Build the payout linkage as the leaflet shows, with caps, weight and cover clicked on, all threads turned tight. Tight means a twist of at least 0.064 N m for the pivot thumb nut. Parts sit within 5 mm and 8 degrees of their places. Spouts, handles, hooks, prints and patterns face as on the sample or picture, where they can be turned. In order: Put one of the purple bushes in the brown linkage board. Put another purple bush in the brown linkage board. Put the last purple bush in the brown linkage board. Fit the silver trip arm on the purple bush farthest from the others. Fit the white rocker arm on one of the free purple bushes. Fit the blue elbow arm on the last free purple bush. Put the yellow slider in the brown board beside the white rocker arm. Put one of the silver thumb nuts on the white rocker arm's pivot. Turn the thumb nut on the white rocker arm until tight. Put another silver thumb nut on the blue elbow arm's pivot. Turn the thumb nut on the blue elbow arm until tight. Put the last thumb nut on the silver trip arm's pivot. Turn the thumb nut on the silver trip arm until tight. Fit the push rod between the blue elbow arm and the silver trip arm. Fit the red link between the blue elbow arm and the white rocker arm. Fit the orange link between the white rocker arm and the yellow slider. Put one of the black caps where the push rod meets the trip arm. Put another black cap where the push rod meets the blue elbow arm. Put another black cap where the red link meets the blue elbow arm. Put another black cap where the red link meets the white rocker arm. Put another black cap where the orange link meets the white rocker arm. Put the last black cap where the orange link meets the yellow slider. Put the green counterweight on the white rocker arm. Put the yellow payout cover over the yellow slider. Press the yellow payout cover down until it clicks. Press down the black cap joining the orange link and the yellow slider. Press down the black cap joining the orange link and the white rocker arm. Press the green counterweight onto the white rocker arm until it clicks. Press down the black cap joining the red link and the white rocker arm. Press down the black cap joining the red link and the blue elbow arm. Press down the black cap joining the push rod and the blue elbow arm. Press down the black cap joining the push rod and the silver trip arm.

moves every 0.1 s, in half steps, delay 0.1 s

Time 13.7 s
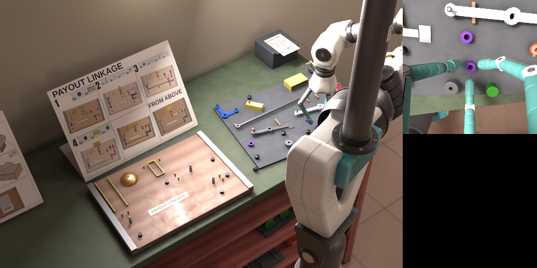C545 R578839609499600500600501490028t500480700i517510700m482510700e649721578

R500512497
R498512496
R500512497
R500514497
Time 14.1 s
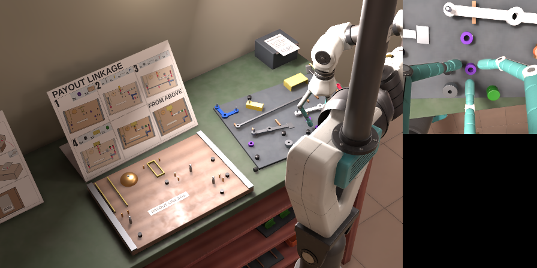C545 R578841610499600500600501490028t500480700i517510700m482510700e648722578

R501514496
R501512496
R500512497500502500500
R500496497500500500500
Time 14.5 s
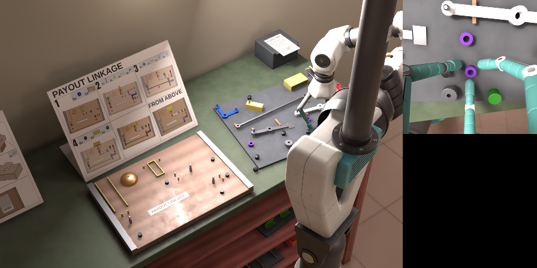C545 R578844609500600500600500490028t500480700i517510700m482510700e647723579

R500496497
hold
hold
hold
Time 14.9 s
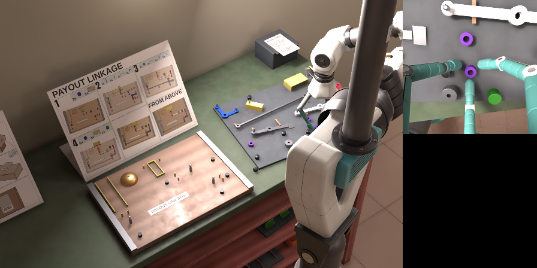C545 R578844609500600500600500490028t500480700i517510700m482510700e647723579

hold
R500496497501502499500
R500496497500502497500t500503500i497498500m503498500
Rt500505500i495497500m505497500
Rt500505500i495497500m505497500
Rt500505500i495497500m505497500
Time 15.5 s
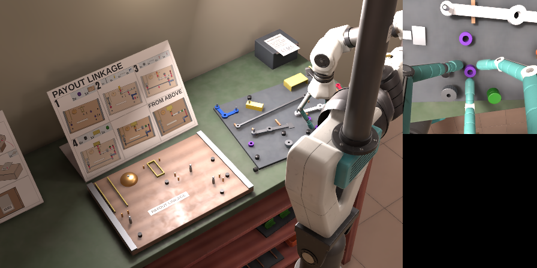C545 R578844610500600500599500490024t500482700i516509700m484509700e647723579

Rt500505500i495497500m505497500
Rt500501500i499499500m501499500
Rt500504498i494496497m506496497
Rt500508497i489494495m512493495
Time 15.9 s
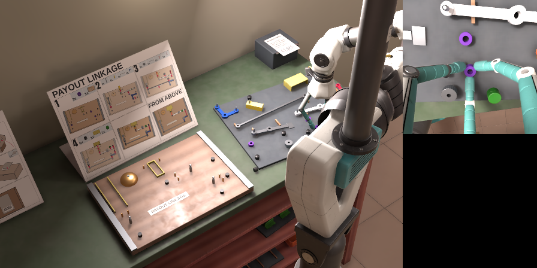C545 R578843610501600500599499489015t500486700i512507701m488507701e646723579

Rt500511496i485492494m515492494
hold
hold
R500478497m515491494
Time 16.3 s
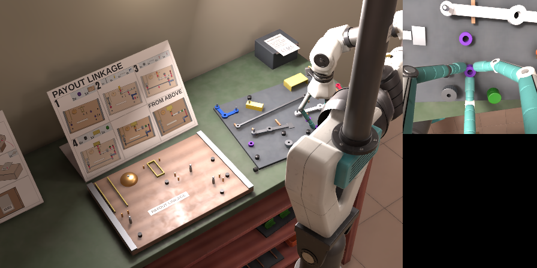C545 R578843610501600500599499489012t500488699i511506699m489507700e646723579

R497454494i486494494
R484422491
R464404483
R425406465
